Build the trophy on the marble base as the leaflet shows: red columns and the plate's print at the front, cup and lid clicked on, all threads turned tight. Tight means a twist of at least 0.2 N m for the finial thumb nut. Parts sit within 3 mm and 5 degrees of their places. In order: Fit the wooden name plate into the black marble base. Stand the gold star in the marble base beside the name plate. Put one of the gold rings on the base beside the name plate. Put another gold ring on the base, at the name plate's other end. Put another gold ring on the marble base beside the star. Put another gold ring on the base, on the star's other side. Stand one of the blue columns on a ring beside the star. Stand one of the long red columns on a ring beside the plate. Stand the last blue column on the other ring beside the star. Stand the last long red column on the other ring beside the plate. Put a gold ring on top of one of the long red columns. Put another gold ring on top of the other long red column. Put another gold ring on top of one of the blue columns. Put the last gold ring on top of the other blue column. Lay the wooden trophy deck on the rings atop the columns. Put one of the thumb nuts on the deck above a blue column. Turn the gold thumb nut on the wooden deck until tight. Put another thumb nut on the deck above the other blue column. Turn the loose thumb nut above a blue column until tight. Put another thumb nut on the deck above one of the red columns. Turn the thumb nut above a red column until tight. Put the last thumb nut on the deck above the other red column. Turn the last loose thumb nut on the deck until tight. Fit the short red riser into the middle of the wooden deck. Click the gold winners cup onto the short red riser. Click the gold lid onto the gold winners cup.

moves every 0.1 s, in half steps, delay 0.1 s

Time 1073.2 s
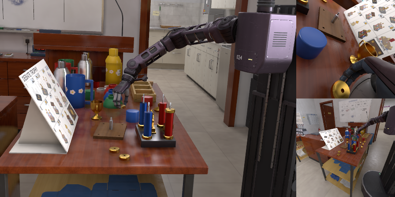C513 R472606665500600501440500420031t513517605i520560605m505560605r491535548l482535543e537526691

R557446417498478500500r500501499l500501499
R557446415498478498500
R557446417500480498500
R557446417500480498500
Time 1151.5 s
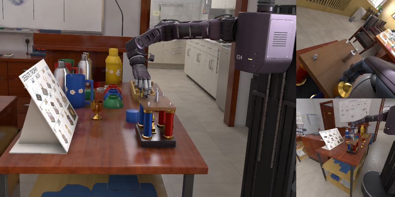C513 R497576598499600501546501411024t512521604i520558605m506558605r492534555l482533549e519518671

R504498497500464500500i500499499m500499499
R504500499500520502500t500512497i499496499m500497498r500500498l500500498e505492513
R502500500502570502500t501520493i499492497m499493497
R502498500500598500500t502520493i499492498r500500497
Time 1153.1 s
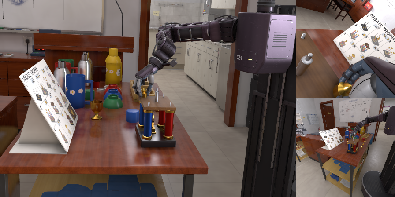C513 R497576598499600499409499460020t510522604i521555605m505555604r492533549l482533544e522521676

R502500500502406500500i500503500
R502500502500406500500i500501500e514470522
R500500500500410500500
R498498498500414500500t500499500i500501500r500500502l500500501
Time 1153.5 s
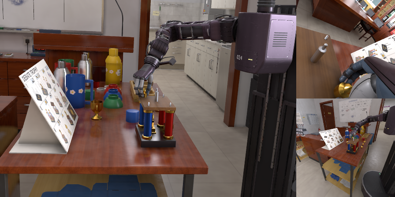C513 R498577598500600501443500418026t511520604i521558605m505558605r492533550l482533545e525517681

R500498498500416498500t501499500m500501500
R500500500502412498500l500500503
R502500498500402500500i499501500r500500502l500500503
R504498497498394500500t501505501i499496501m500496501r500500504l500500504
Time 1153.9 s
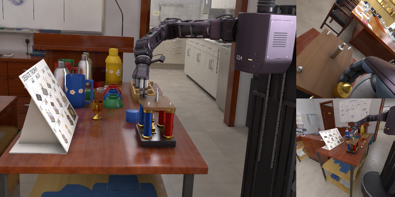C513 R497576598500600501494501400027t512519604i521559605m505559605r492533552l482533546e523516678

R504498497500388500500t501505500i500496500
R504498497500404498500t500505500i500495500m500496500e464504432
R504500497500446498500i500498499m500499499
Rt500512497i499496499m500496498r500501498l500500498
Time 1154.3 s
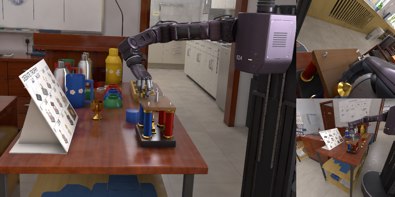C513 R497576598500600500570500428021t514522605i520556605m505556605r492533555l482533550e516519665

R504498499502496502500t501520494i499492498m500493497r500500497
Rt501522492i499491497m500492497l501500498
Ri499490497m500491497r500500498l501501498
R504498497502504500500r500500498
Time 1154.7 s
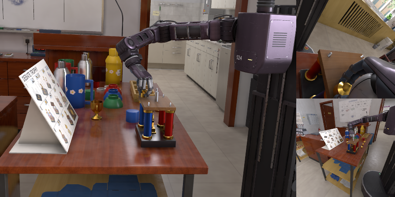C513 R497576598500600500576500435018t514524604i520554605m505554604r492534553l482533548e515518663

R504498497502536502500r500500498l500500498
R502500498500576502500t500521493m499492497r500500498l500500498
R502498500500600502500
R502498500500604502500i498492498r499500498l500500498
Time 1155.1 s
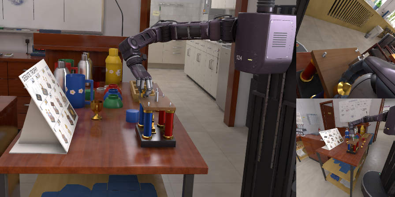C513 R497577598500600501555501417018t514523604i521553605m506554604r492534551l482533546e518518669

R500500498500598500500e533480551
R500500498498590500500
R502500498500586500500t503521493r500501499l500501499
R502500498500586500500e516520517
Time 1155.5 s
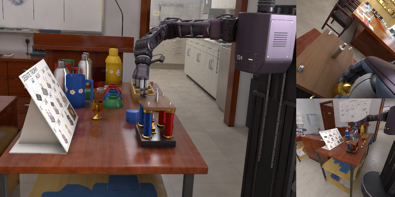C513 R497576598500600501496501400018t513524604i520554605m505554605r492533549l482533544e524515679

R500500498500588500500
R500500498498596500500
R500500498500600502500t502516495i499493498m500493497r500501499
R498498498500584502500t501506498i500497499m500497499
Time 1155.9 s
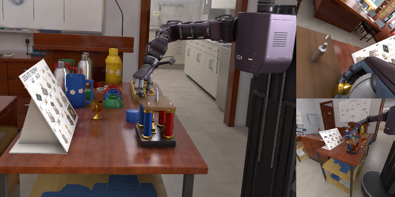C513 R497576598500600500431501428017t513524604i520553605m505554605r492534548l482534543e525519680

R498498498500554502500t500499500i500501500m500501500r500499500
R500500498500490500500t500498500i500503500m500503500r500499501e503494505
R502500500502428500500t500497500i500506500m500505500e521476533
R502500502502404500500
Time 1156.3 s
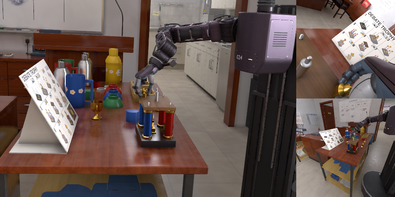C513 R497576598500600500409499459021t512521605i520554605m505555605r492534548l482534543e523521676

R500500502502406500500m500502500
R500500498500410500500t500499500r500500502l500499502e501474504
R500500498500414500500m500501500r500500503l500499503
R500498498500416500500i500501500r500499503
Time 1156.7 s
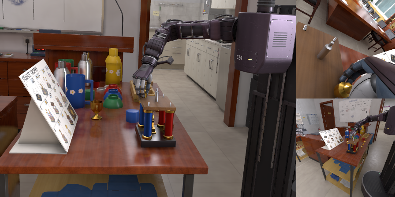C513 R498577598500600501459501409028t513519605i520559605m505559605r492534549l482534544e525516681

R500498498500408498500r500500505l501499504
R502498498500400498500
R504498497500392498500t500506500i500496500m500496500l500500503
R504500497500388500500
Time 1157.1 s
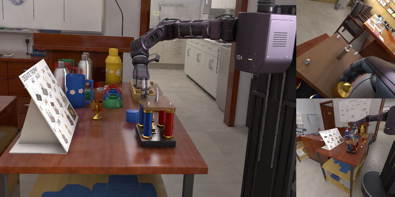C513 R497576598500600501524501403029t513518605i520560605m505560605r492534554l482533548e521517675

R504498497500410500500t500505500i500496500m500496500r500500501l500500501
R504498497500452498500t500501499
R504498499500508500500t500506499i499499500r499500500e501496504
R502500500502562502500t501514497i499496499m500496499r500500498l500500498e521488545
